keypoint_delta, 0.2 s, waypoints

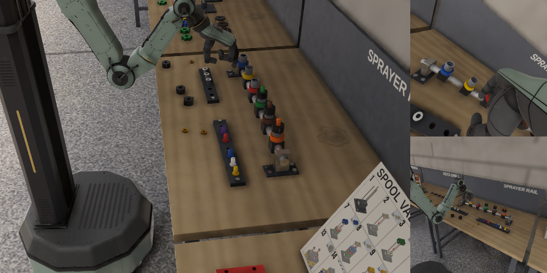R 53 739 1493, 1 100 0, 100 -1 6, 27, tips 22 31 128, 20 101 150, 8 52 89, -13 48 79. Base. Camera 1685, 0 58 82, 100 1 0

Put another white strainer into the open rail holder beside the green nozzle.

R481523542495500499504500501t500496500i500496492m499500500r500500501 B500500500
